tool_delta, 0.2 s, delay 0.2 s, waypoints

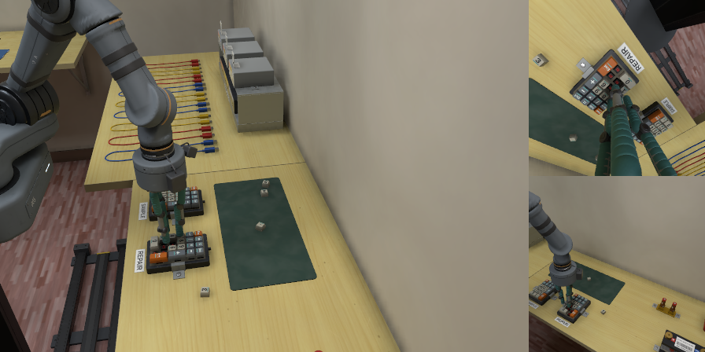R -210 642 775, 0 100 0, -98 0 -18, 24. Base. Camera 687, 0 54 84, 100 1 0

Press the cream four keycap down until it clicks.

R500500498500501500501 B500499500
